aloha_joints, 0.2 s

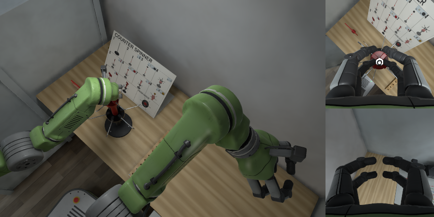R joints 15 40 80 21 84 129 -100, 563 -517 1485, 14 -81 -57, -98 -18 0, 11, tips 19 -14 130, 18 14 130, -18 14 131, -18 -14 131. L joints -25 18 53 52 104 134 -89, 635 60 1164, 40 29 -87, 59 -81 0, 13, tips 18 15 147, 18 -15 147, -18 -15 147, -18 15 146. Torso joints 846. Base. Camera 354 -302 1938, 40 17 -90, 54 -84 8
[-0.433, 0.307, 0.930, 0.902, 1.820, 2.330, -1.559, 0.11, 0.018, 0.015, 0.147, 0.018, -0.015, 0.147, -0.018, -0.015, 0.147, -0.018, 0.015, 0.146, 0.256, 0.700, 1.393, 0.359, 1.465, 2.251, -1.746, 0.09, 0.019, -0.014, 0.130, 0.018, 0.014, 0.130, -0.018, 0.014, 0.131, -0.018, -0.014, 0.131, 0.846, 0.000, 0.000, 0.000]

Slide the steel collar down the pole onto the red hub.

[-0.415, 0.250, 0.942, 0.967, 1.924, 2.258, -1.655, 0.11, 0.018, 0.015, 0.147, 0.018, -0.015, 0.147, -0.018, -0.006, 0.144, -0.018, 0.007, 0.143, 0.257, 0.701, 1.390, 0.360, 1.466, 2.250, -1.744, 0.09, 0.019, -0.013, 0.130, 0.018, 0.013, 0.130, -0.018, 0.014, 0.131, -0.018, -0.014, 0.131, 0.846, 0.000, 0.000, 0.000]
